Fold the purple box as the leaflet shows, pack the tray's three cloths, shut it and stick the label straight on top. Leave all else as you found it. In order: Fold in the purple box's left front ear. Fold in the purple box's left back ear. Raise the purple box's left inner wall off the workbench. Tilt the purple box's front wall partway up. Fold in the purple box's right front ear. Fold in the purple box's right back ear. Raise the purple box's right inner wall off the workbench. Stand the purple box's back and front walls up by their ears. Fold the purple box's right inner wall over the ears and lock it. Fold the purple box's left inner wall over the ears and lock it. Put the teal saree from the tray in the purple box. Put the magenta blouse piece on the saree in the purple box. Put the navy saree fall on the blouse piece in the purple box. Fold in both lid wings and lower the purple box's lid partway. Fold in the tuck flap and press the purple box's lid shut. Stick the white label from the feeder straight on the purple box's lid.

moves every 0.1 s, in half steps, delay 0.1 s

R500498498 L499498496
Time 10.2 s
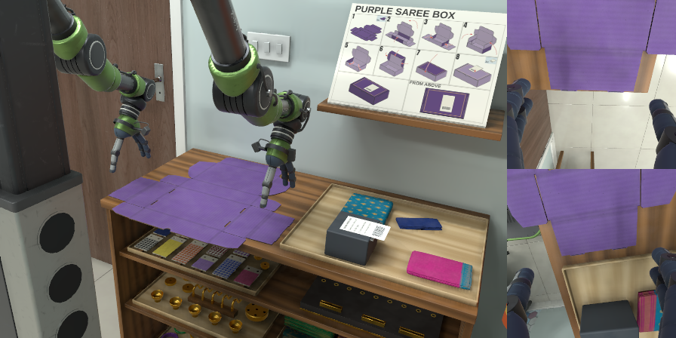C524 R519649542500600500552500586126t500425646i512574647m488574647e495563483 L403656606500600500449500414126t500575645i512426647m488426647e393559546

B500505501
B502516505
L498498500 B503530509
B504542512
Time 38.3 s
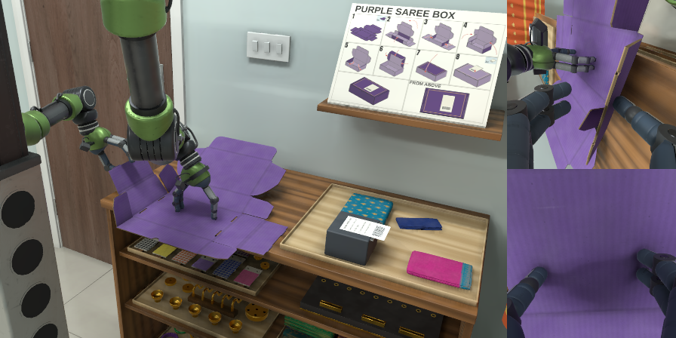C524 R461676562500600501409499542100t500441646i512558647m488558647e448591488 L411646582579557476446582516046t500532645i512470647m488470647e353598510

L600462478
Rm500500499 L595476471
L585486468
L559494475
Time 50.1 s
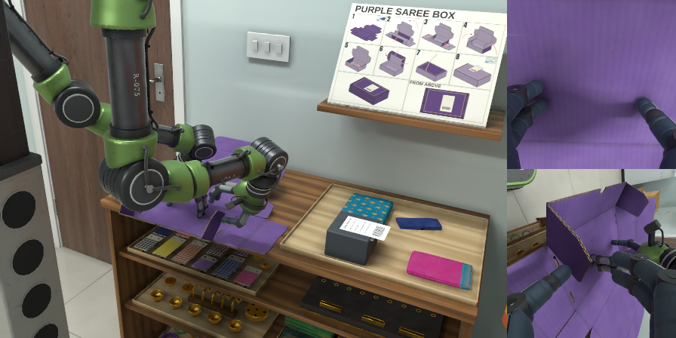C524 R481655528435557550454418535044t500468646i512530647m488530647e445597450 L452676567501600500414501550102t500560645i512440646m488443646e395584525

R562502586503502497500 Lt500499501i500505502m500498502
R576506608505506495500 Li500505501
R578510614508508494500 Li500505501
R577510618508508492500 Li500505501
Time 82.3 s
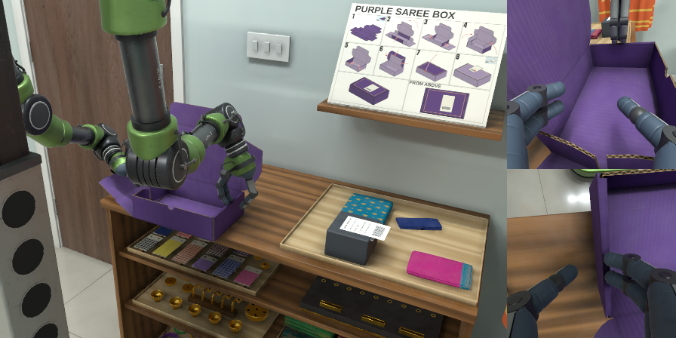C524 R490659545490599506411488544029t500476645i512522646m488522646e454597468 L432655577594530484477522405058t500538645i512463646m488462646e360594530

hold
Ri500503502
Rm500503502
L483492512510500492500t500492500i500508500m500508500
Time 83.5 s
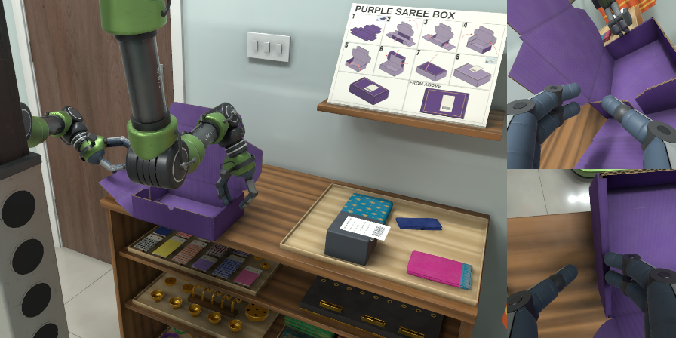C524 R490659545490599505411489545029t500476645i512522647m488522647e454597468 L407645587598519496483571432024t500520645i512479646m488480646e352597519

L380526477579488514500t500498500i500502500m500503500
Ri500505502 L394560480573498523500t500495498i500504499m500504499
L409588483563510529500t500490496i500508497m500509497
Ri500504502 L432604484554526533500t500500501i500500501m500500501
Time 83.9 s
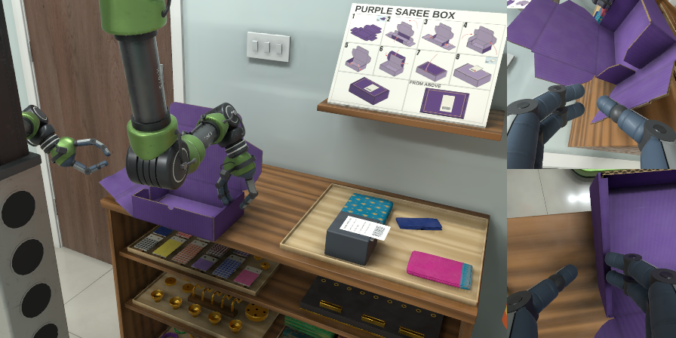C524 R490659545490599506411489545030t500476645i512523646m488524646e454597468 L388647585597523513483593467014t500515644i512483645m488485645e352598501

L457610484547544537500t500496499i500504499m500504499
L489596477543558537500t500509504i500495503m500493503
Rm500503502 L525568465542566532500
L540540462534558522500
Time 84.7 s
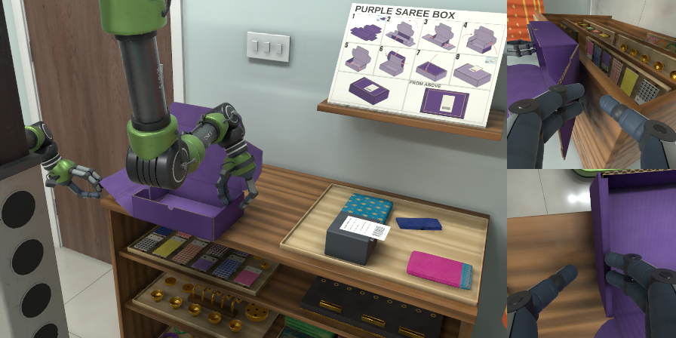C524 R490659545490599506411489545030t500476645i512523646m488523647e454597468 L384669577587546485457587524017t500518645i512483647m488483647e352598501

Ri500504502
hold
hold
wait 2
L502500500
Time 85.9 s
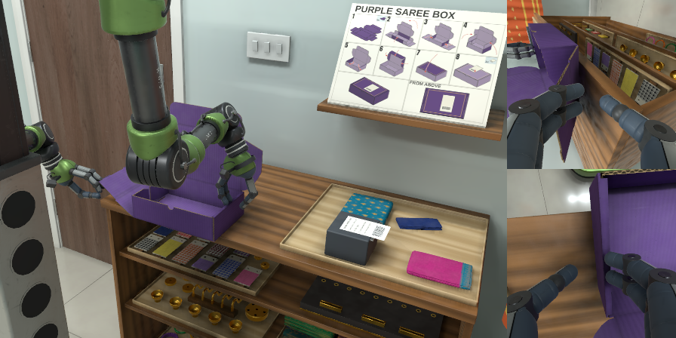C524 R490659545490599506411489545030t500476645i512523647m488523647e454597468 L384669577587547485458587525017t500518645i512483647m488483647e352598501

L548476505497514487500
L571466512496522483500t500507500i500493500m500493500
Rm500503501 L582462519494526480500t500503500i500496500m500496500
L587460524495524487500t500507500i500493500m500493500
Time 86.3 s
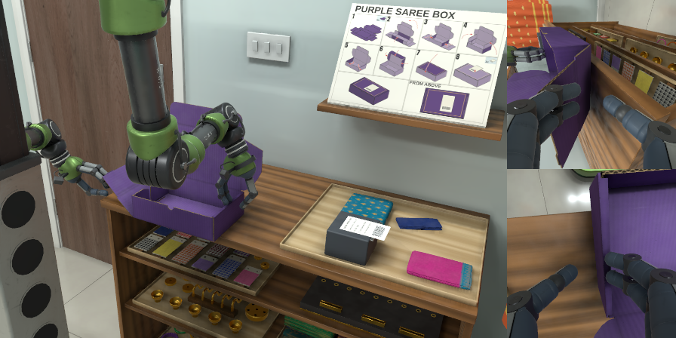C524 R490659545490599506411489545030t500476645i512523646m488523647e454597468 L392665578588541477465590526027t500523645i512479647m488479647e352598504

L590458527497522493500t500503500i500496500m500496500
Rm500503501 L593460523500518498500t500507500i500493500m500492500
L596464518502514500500t500503500i500497500m500495500
L600474504t500507500i500493500m500490500
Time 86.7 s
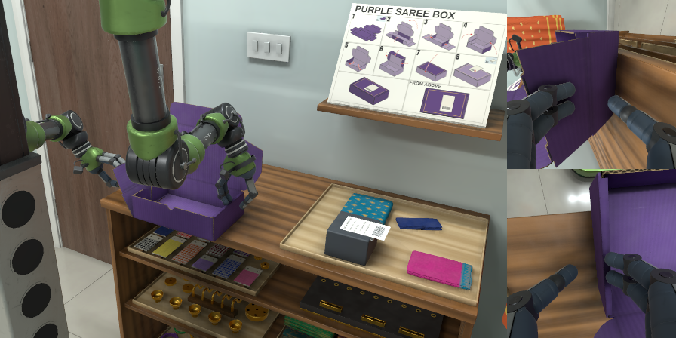C524 R490659545490599506411489545030t500476645i512523646m488523646e454597468 L406659582587537466472592529039t500528646i512473647m488473647e352597513

Ri500504502 L598482492t500503500i500497500m500493500
L587496479500502500500t500507500i500493500m500488500
L572506473502500502500t500504500i500496500m500492500
L549510474505498513500t500505500i500494500m500490500
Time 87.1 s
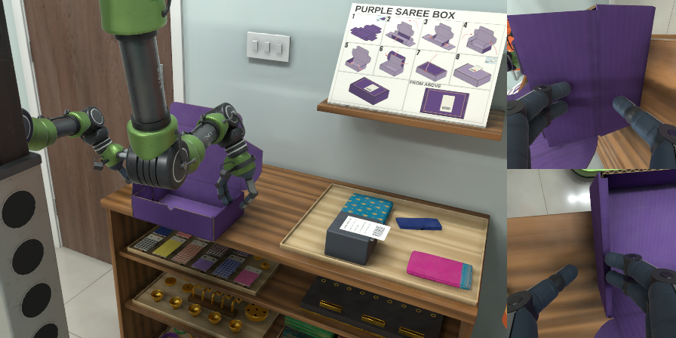C524 R490659545490599506411489545030t500476645i512523646m488523646e454597468 L421657580585537464473591530051t500534646i512468647m488464647e355597515

L528508476512494527500t500504500i500492500m500498500
Ri500504503m500503502 L516506475516494539500t500504500i500491500m500501500
L512506476519492543500i500491500
Rm500503502 L510506482519492541500
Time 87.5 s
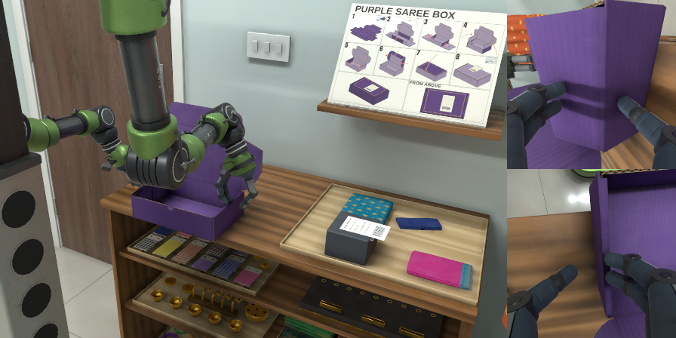C524 R490659545490599505411489545030t500476645i512523646m488523646e454597468 L426658577580551468460585534061t500539646i512462646m488460647e354597512

L511506486518494539500t500501500i500495501
Ri500505502 L512506491517494535500t500501500
L512508492517494533500m500499500
L512510492515494532500t500501500i500500501
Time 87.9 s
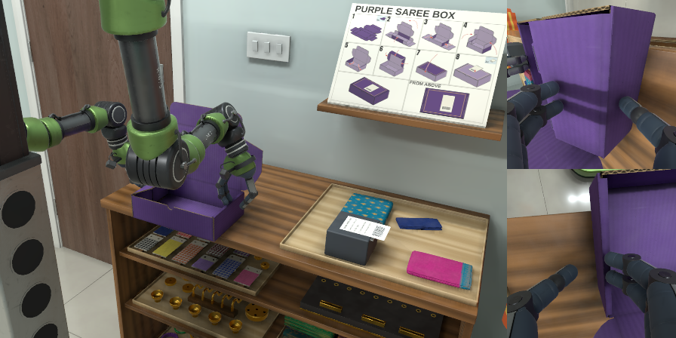C524 R490659545490599506411489545030t500476645i512523647m488523647e454597468 L427660575568569477442571540065t500540646i512456646m488461647e354598509

L512510494517494533500i500503500m500499500
Rm500503501 L512514494516494537500t500497500i500502500m500502500
L513518495520494539500t500493499i500505499m500506499
L513520495521494544500t500492499i500505500
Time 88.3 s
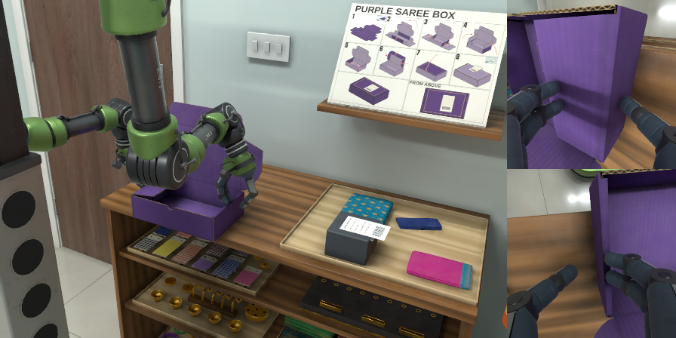C524 R490659545490599506411489545030t500476645i512523647m488523647e454597468 L429662574555582485429555544064t500540646i512457647m488461647e355598509

L513522497521494544500i500505500m500505500
L511522496520494539500i500504500m500504500
L509522498517494533500i500503500
L506524499516496530500
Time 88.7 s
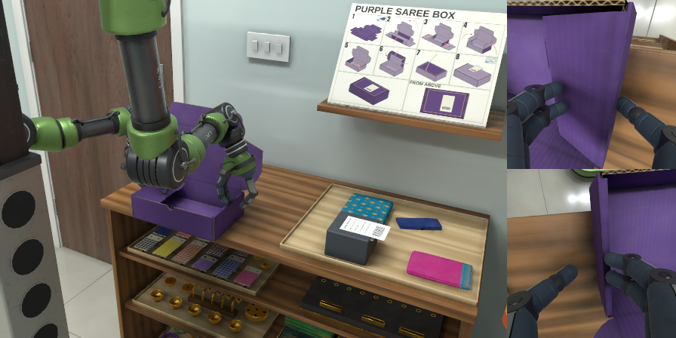C524 R490659545490599506411489545030t500476645i512523647m488523647e454597468 L430665574535594497417532546055t500536645i512461646m488466646e359597512

L504524499512496527500t500494500i500504500m500503500
L502522500511496523500
L498520502508498518500t500494500m500504500
L498518502507498516500
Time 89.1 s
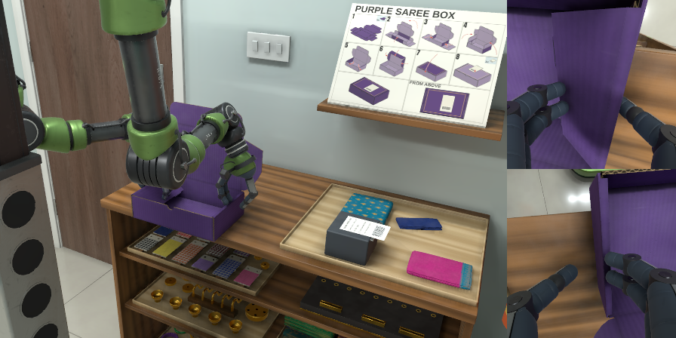C524 R490659545490599506411489545030t500476645i512523647m488523647e454597468 L430668574521598505413516546050t500533645i512464646m488468646e364596514

L496518501507498514500
Rm500502500 L498516502505498513500t500495500i500503500m500504500
L496516501505498513500i500504500m500504500
Ri500505501 L495514503504498511500t500496500i500504500m500505500
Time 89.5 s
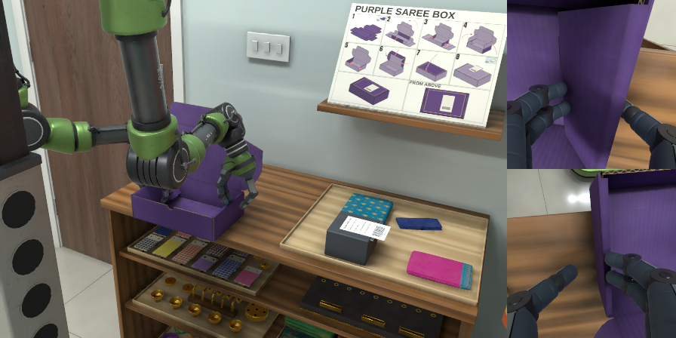C524 R490659545490599506411489545030t500476645i512523647m488523647e454597468 L429671575513599509411508546045t500530645i512466646m488470646e367596515

L493514503t500495499i500504500m500505500
L493512503503498507500t500494499i500504500m500505500
Ri500504502 L491510502i500504500m500505500
Rm500501501 L491510502t500495499i500504499m500505499
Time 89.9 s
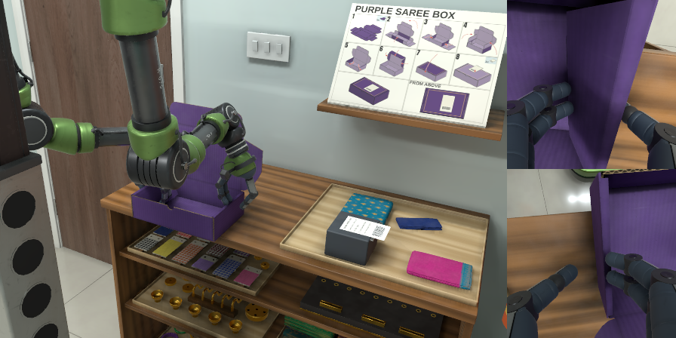C524 R490659545490599506411489545031t500476645i512524646m488524646e454597468 L428672575509599511411503545037t500526644i512470646m488474646e369595516

L491510502501500504500t500494499i500505499m500506499
L493508503500500502500t500494499i500505499m500507499
Rm500501502 L493506503498500498500t500494499i500505499m500507499
Ri500504503 L496504501497500493500t500493499i500506499m500508499
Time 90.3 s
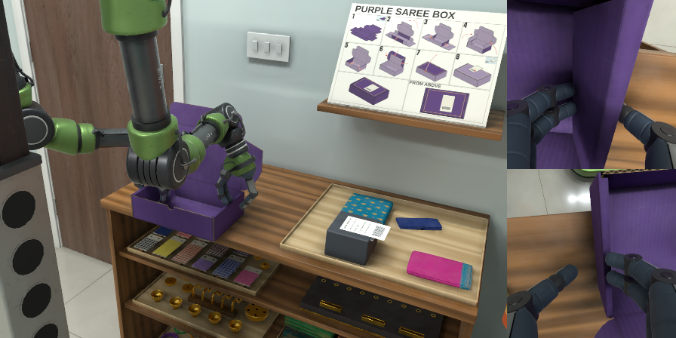C524 R490659545490599506411489545030t500476645i512524646m488524646e454597468 L427673576507599512411501545028t500521644i512474645m488477645e369595516

L496504501495500493500t500493498i500506499m500508499
Rm500501501 L496502501494502490500t500492498i500506499m500509498
Ri500504502m500501501 L493502503494502488500t500491498i500507499m500511498
L491500502493502486500m500511497
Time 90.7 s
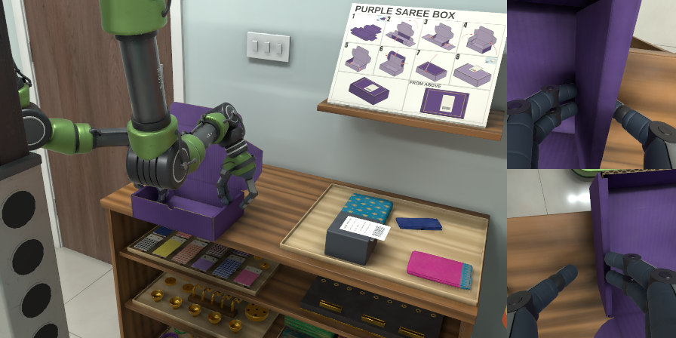C524 R490659545490599506411488545030t500476645i512523647m488523647e454597468 L427674576512599509411507546023t500518643i512477645m488479646e367596516

L491500502493502486500t500490497i500508498m500513497
L493500503494502488500t500489497i500510497m500514496
L493500503494502490500i500511496m500516495
Rm500500501 L496500501496502491500t500489496i500513496m500517494
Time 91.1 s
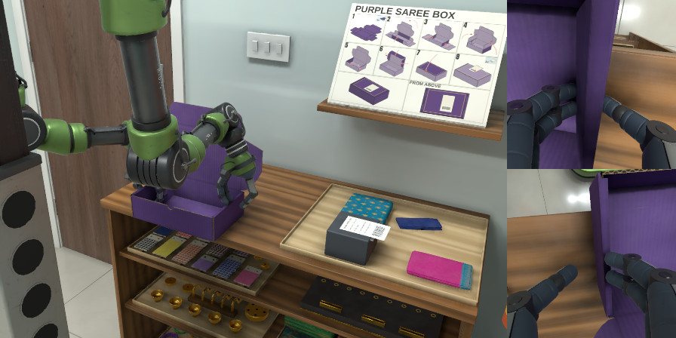C524 R490659545490599506411488545030t500476645i512523647m488523647e454597468 L426674576519598506412514546021t500516643i512477646m488479647e365596515

L494500501496500491500
L494500501496500491500t500488496i500514496m500519494
L493500503496500491500
L495500503495502493500t500487496i500515495m500520493
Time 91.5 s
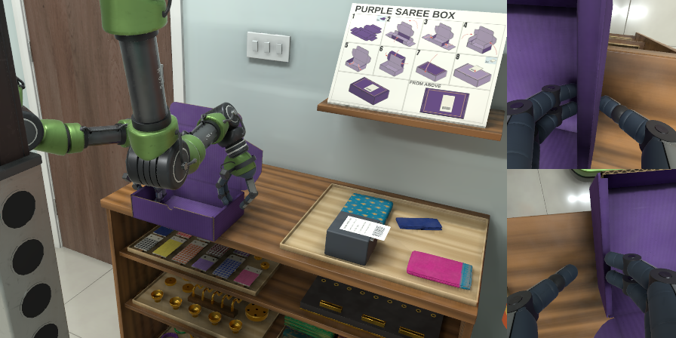C524 R490659545490599506411488544030t500476645i512523647m488523647e454597468 L426674577524597504414520546020t500515643i512478646m488479647e362597514

L496500501t500487495i500516494m500521492
L496500501497500495500i500518494m500522491
Lt500485494i500519493m500524490
L496500501499500496500
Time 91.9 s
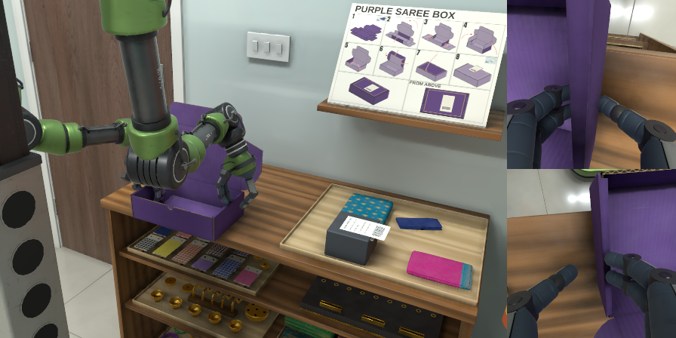C524 R490659545490599506411488544030t500476645i512523647m488523647e454597468 L426674577526597502414522546015t500514643i512481645m488482646e362597514

Lt500484493i500516493m500521491
Rm500501500 Lt500488496i500511496m500516494
Rm500501500 Li500505499m500511496
Lt500491497m500510496
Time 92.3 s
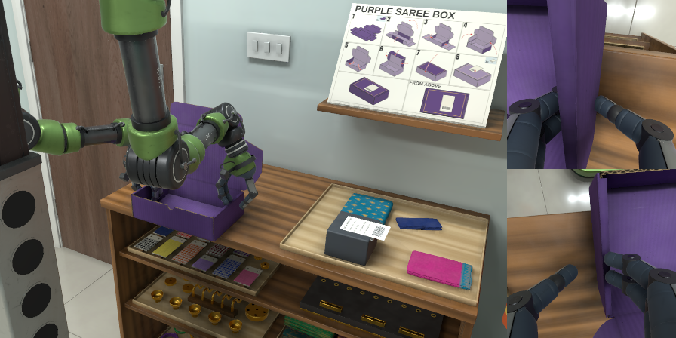C524 R490659545490599506411489544029t500476645i512522647m488523647e454597468 L425674577527596502415523546005t500510642i512488643m488489644e361597513

Lt500490497i500506499m500511496
Lt500488496i500508497m500513495
Lt500489496i500507497m500512495
R499498496 Lt500485493i500510495m500515493
R499474496 Lt500483492i500512494m500517492
R510450492505500495500t500491500i500515501m500511500 L515498497t500482491i500513494
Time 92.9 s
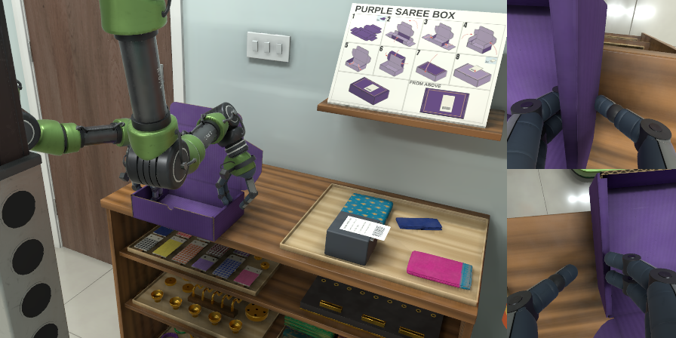C524 R490658545490599505411489545030t500476645i512524647m488523647e454597468 L425674577527596502415523546004t500510643i512489644m488489645e361597513

R532430485517500488500t500485500i500516499m500515500 L538498494t500484493
R552422479527500482500i500511498 L559498493500502500500t500489496i500509497m500513495
R565422476531500474500 L574498492
R568420479531502470500i500500499 L579498494i500510496
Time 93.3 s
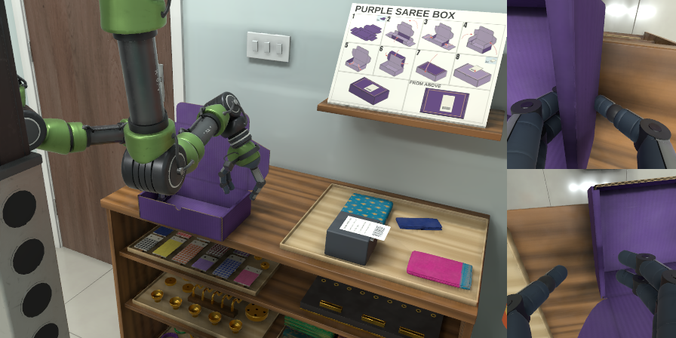C524 R496648543497599514411491544057t500463645i512538647m488536647e453597463 L431674577527596502415523547004t500510643i512488644m488489645e364596515

R568420483530502466500 L581498494498502498500
R555432486525502471500 L581500494
R533454489 L579500494
L565498492503502505500t500494498i500506498m500507497
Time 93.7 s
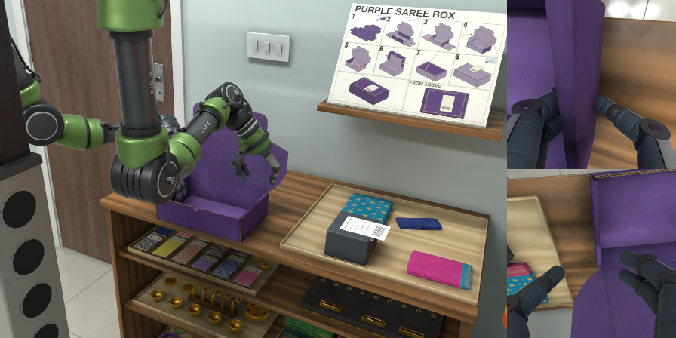C524 R506636541513595529410499544060t500461645i512538646m488538647e450598455 L444674576527596501415524547004t500510644i512488644m488489646e373594520

L543498493508500512500t500499500i500500501m500501500
L522478495508498518500t500501500i500498500m500498500
L507442497509498516500t500503500i500497500m500497500
L500412500505498513500t500504499i500496499m500496499
